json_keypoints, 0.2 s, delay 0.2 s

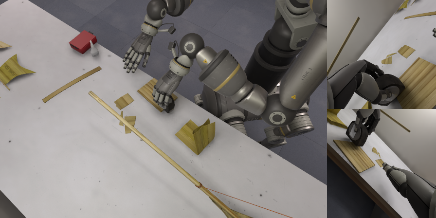R 566 -39 776, 10 10 -99, 64 76 14, 25, tips 47 87 62, 22 121 81, 4 128 86, -15 122 81, -33 103 71. L 513 160 818, 1 8 -100, -84 -53 -5, 26, tips 15 -20 105, 21 -58 105, 4 -58 105, -11 -58 102, -23 -54 92. Camera 578 566 1466, -8 -48 -87, -99 14 1
{"right": {"points": [554.1, -50.9, 894.7, 551.1, -55.9, 772.8, 579.9, -21.8, 779.0], "thumb": [46.8, 86.8, 62.4], "index": [22.3, 120.7, 81.2], "middle": [4.2, 128.3, 86.2], "ring": [-14.8, 122.1, 81.5], "little": [-33.3, 103.1, 71.1]}, "left": {"points": [512.0, 150.8, 937.6, 493.7, 148.2, 816.8, 532.2, 172.5, 819.1], "thumb": [14.5, -19.6, 104.6], "index": [20.9, -58.0, 105.4], "middle": [3.8, -57.7, 105.5], "ring": [-10.6, -57.5, 102.3], "little": [-23.2, -54.2, 91.8]}}

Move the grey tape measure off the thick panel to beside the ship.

{"right": {"points": [554.2, -50.8, 894.5, 551.3, -55.7, 772.5, 579.9, -22.0, 778.7], "thumb": [46.8, 86.9, 62.3], "index": [22.3, 120.2, 81.6], "middle": [4.2, 128.4, 86.0], "ring": [-14.7, 122.0, 81.6]}, "left": {"points": [563.0, 207.2, 945.1, 551.1, 206.5, 824.7, 572.3, 228.6, 826.4], "thumb": [17.4, -59.5, 84.4], "index": [16.8, -34.6, 96.3], "middle": [3.4, -44.3, 100.4], "ring": [-10.5, -51.8, 100.3], "little": [-21.2, -52.1, 91.8]}}
